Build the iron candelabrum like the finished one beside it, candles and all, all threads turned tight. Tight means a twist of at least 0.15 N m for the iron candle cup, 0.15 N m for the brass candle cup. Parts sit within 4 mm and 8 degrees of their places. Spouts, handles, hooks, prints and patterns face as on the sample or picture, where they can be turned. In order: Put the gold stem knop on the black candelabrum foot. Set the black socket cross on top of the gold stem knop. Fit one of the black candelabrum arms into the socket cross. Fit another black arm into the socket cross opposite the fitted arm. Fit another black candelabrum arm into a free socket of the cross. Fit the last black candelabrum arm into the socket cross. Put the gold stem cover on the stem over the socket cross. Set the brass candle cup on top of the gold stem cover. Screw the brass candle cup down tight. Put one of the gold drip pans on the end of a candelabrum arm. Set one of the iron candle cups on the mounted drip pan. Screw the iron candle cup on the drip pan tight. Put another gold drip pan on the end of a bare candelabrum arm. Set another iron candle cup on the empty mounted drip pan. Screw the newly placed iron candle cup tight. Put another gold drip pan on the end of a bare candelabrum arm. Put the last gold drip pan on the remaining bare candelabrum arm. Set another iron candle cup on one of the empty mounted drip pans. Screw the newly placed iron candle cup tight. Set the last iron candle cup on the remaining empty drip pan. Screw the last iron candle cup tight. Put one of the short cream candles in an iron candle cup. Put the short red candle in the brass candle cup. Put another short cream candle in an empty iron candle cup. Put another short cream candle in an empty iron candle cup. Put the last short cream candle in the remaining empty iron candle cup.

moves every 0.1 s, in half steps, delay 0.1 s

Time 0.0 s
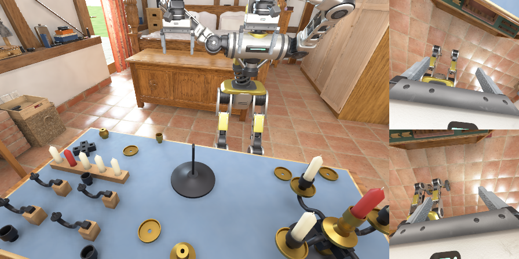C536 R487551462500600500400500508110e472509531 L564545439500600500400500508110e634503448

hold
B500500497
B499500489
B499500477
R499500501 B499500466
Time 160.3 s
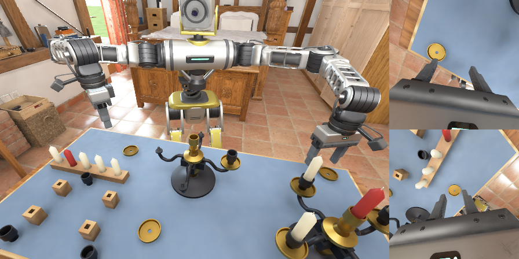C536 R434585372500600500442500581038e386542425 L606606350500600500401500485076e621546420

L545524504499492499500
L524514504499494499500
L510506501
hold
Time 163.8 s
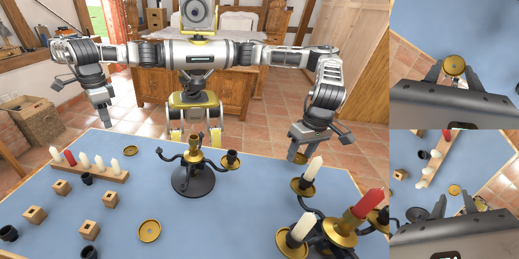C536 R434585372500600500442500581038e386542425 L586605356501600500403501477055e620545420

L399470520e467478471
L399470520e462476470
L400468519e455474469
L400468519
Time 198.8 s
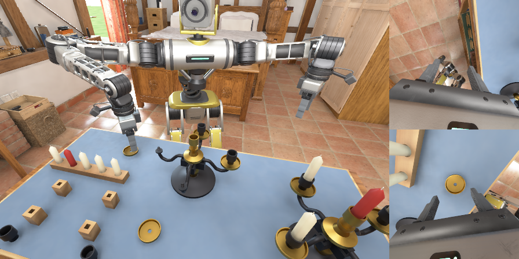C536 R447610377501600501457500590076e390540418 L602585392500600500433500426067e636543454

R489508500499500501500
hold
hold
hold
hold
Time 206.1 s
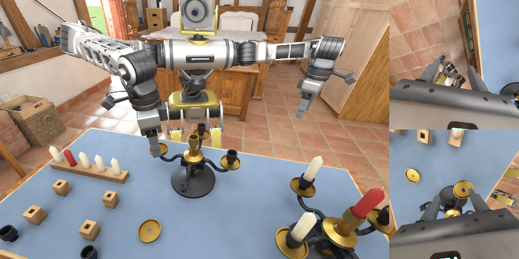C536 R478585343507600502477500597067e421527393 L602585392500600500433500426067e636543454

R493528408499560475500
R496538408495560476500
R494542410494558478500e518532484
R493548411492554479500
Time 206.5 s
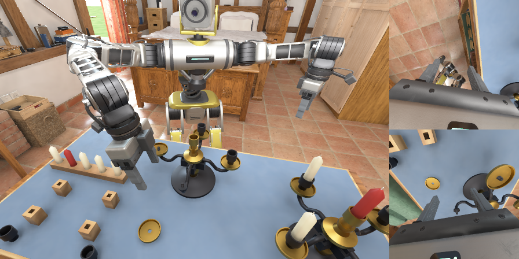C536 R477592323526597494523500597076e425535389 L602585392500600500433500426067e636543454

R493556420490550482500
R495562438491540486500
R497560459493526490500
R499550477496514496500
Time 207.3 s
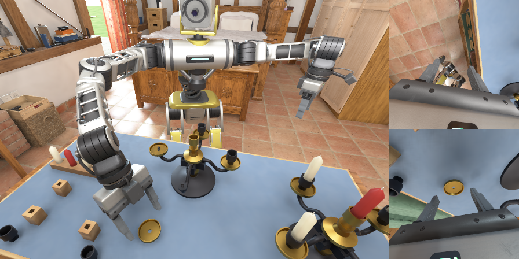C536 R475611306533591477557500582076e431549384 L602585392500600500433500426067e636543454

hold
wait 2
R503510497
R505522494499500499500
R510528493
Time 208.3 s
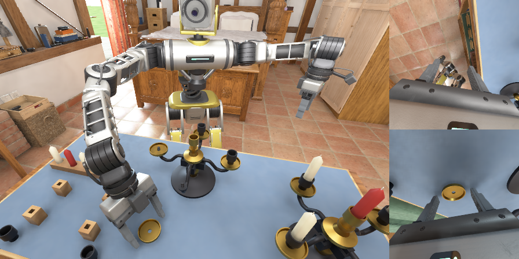C536 R478617304534591477557500582076e434553383 L602585392500600500433500426067e636543454

hold
R500500500500500500460
R500500500500500500460
R500500500500500500460
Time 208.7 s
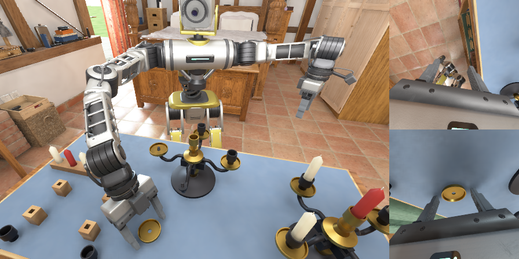C536 R478618304534591477557500582074e435554383 L602585392500600500433500426067e636543454

R500500500500500500490
R500500500500500500490
R500500500500500500490
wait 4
R501484501
R503464503500498500500e496474502 Le500500500
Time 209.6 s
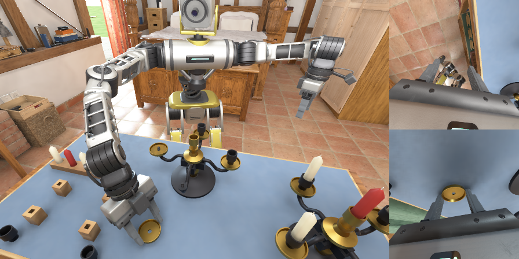C536 R478618304534591477557500582053e435554383 L602585392500600500433500426067e636543454

R506444508500492500500e494464500
R513430518500484500500
R521422528500474500500
R527420536500466500500
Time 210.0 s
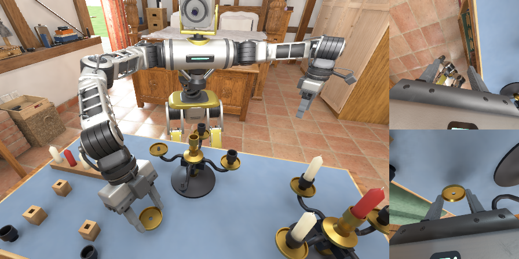C536 R480605307536591479550500587053e433547384 L602585392500600500433500426067e636543454

R532424541500460500500
R532432544501458501500
R528446540501464501500
R524458530500472500500e506478503
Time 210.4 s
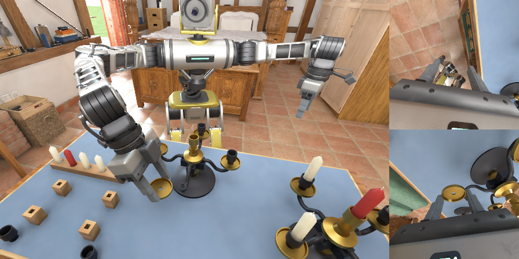C536 R487589316540591491522500598053e431540385 L602585392500600500433500426067e636543454

R516474521501480499500e507486501
R510484512500488500500e504492501
Re500494503
hold
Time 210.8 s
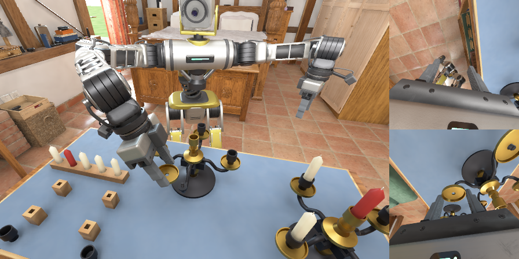C536 R490583320541591496509501600053e432537386 L602585392500600500433500426067e636543454

hold
hold
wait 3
R511504500
R524508498
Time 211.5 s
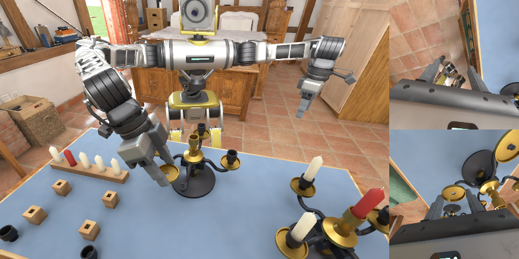C536 R490583320540591496509501600053e432536386 L602585392500600500433500426067e636543454

R534510496
R534510496501500499500
R525508496
R516506498500500500500
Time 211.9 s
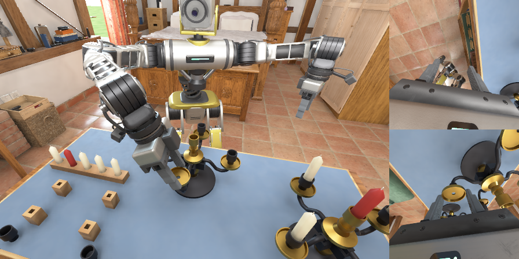C536 R496586320541591496509500600053e437538384 L602585392500600500433500426067e636543454

R507508498
R503512500
R500516500
R497516500
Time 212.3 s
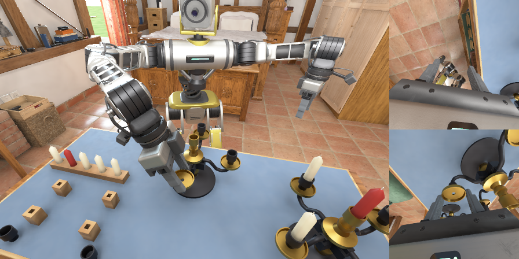C536 R498588320541591496509500600053e439539383 L602585392500600500433500426067e636543454

R500516500
R500518500
R500516500
R500512500
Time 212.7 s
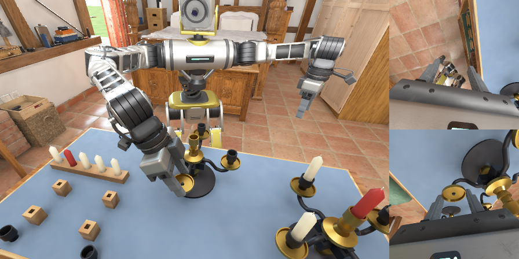C536 R498592320541591497509500600053e438541383 L602585392500600500433500426067e636543454

hold
hold
hold
R500500500500500500514
hold
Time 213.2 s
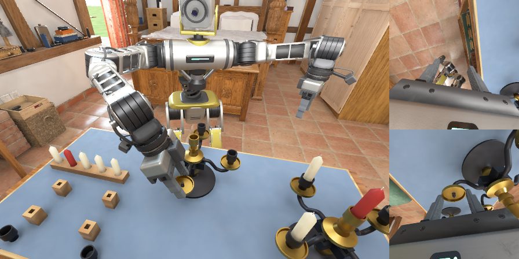C536 R498593320541591497509500600053e438542383 L602585392500600500433500426067e636543454

hold
hold
R499490501500498500500
R497470500
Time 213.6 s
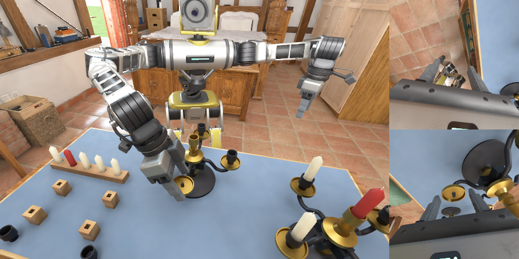C536 R498593320541591496509500600067e438542383 L602585392500600500433500426067e636543454

R485454505500484503500
R466448512500460508500
R447460519499438513500
R431484520496422516500e521488498
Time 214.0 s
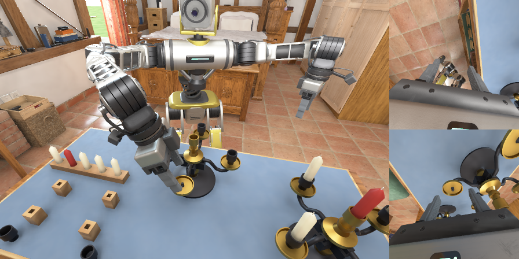C536 R494584321538592502493500600067e440538383 L602585392500600500433500426067e636543454

R423504521493414516500e510494498
R423514521492412514500e493498502
R421520519489414514500
R421518517488412513500
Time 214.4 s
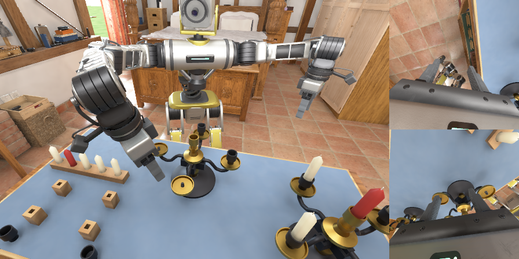C536 R478584325521596516436501577067e441537383 L602585392500600500433500426067e636543454

R421518514489412509500
R424518511490412505500
R427518505492412500500e454500517
R428518501494410500500e462500517
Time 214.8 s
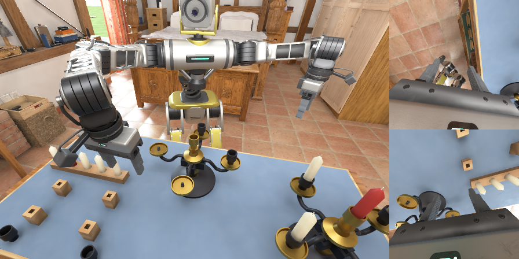C536 R461588328503599515402500520067e430538386 L602585392500600500433500426067e636543454

R428518498499410501483e472504512
R426518494501412501500
R428518489506412503500
R427518487509410505500
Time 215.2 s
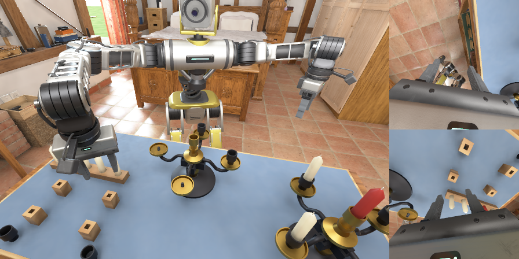C536 R446591327495599512408500461053e423538388 L602585392500600500433500426067e636543454

R427518481509410508500
R427518475507412513500
R428516471508414518500e503504500
R430516467505414524500e496496504
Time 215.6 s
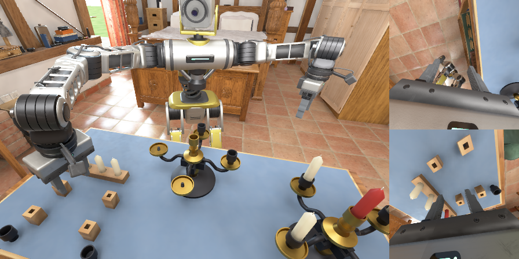C536 R428596322480598509460500408050e423542388 L602585392500600500433500426067e636543454

R431514462501414525500
R431514460498414523500
R432514458494414524500
R434516457489414523500
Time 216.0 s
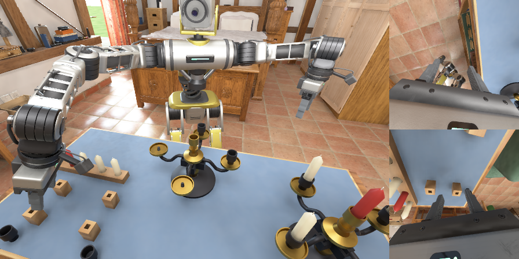C536 R412599314463592490525500403050e419542390 L602585392500600500433500426067e636543454

R442518459488422519500
R455520466486434515500
R470522477490452510500e468510525
R484520488495474506500
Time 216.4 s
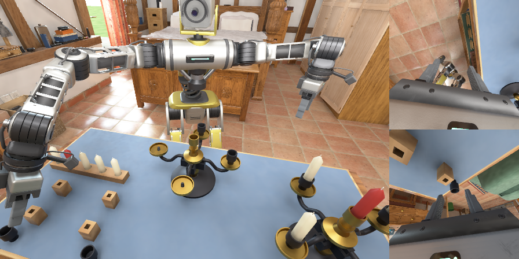C536 R400603305464584459575500434050e407545397 L602585392500600500433500426067e636543454

R494514495
R499508499499498499500
hold
hold
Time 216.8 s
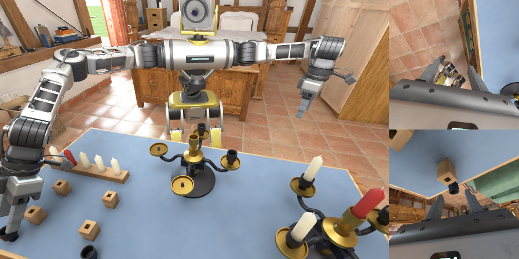C536 R398607303467582453582500443050e405546399 L602585392500600500433500426067e636543454

hold
hold
R496512496
R493524490
R490532488
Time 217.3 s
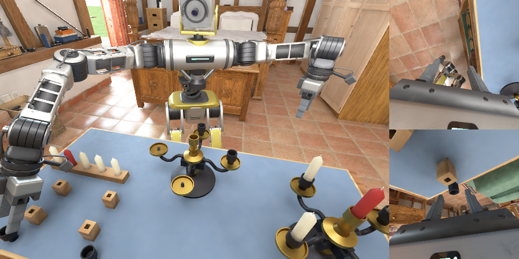C536 R397608303468582453582500443050e406547398 L602585392500600500433500426067e636543454

R488534486
R491526489
R496516493
R500508497500500503500
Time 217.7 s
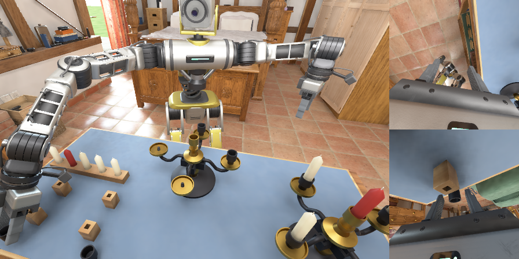C536 R395614300468582453582500443050e409551395 L602585392500600500433500426067e636543454

hold
R500500500500500500500
hold
R497500500500500500460
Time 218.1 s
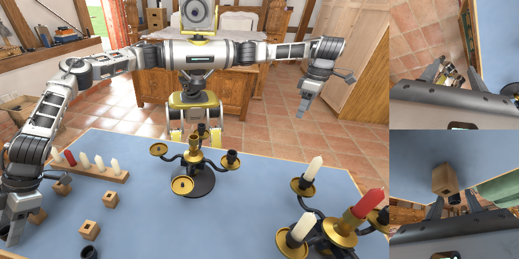C536 R395615299467582453582500443050e410552395 L602585392500600500433500426067e636543454

R500500500500500500460
R500500500500500500460
R500500500500500500473
hold
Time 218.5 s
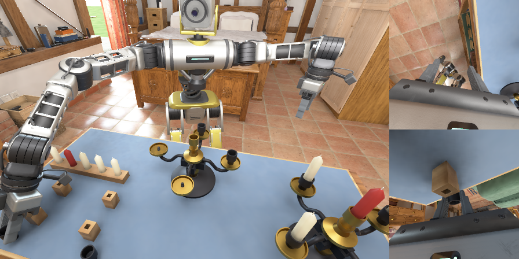C536 R395615299467582453582500443026e410552395 L602585392500600500433500426067e636543454

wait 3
R501480501
R506458503500498500500
R519436512500492500500
R536428523500482500500e464458535
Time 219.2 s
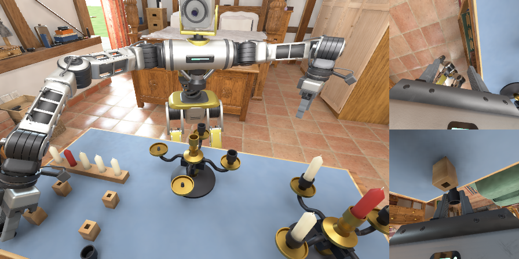C536 R396611300467582453582500443026e408550396 L602585392500600500433500426067e636543454

R555432535501474499500e459458547
R571444545501466499500e459470547
R581458551500462500500e460482548
R585468555500458500500e465490546
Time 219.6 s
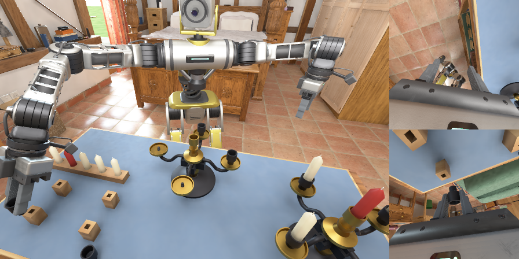C536 R407596307477582447592500460026e400542405 L602585392500600500433500426067e636543454

R588476558501456499500
R590482560501456499500
R591484558501456499500
R591484558501456499500
